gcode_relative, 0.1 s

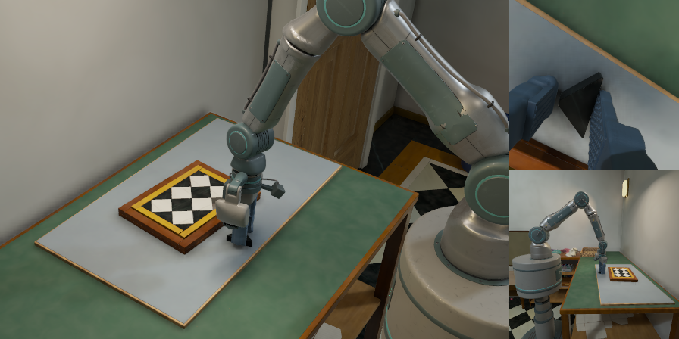R 514 91 31, -3 12 -99, -28 95 12, 34. Base. Camera -73 1024 972, 43 -71 -56, -83 -55 6

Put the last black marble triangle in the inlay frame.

G91 G1 X0.0 Y0.0 Z0.0 A0.0 B0.0 C0.0 S20.7
